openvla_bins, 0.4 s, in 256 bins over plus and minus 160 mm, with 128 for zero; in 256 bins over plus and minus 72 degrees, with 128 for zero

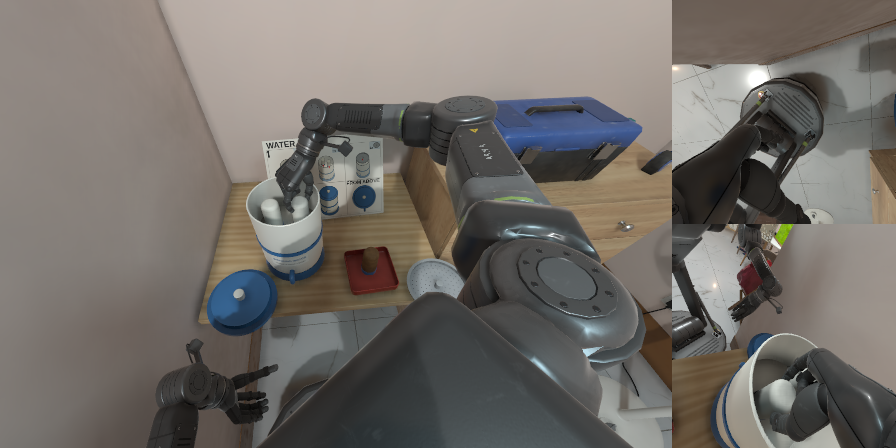R -98 -56 681, 1 65 76, -72 53 -44, 26, tips 11 19 124, 16 75 125, 6 45 63, -10 43 56, -22 42 51. L -174 407 642, 80 8 59, 34 -87 -35, 96, tips 15 12 123, 21 -106 124, 4 -106 125, -13 -107 122, -28 -104 102. Base. Head -39 50. Camera 735, 0 -65 -76

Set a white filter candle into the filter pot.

128 128 128 129 170 178 28 129 127 128 128 130 129 128 128 128 128 128 128 128 128 128 128 128 128 128 128 128 255 128 128 128 128 128 128 128 128 128 128 128 128 128 128 128 128 128 128 128 128
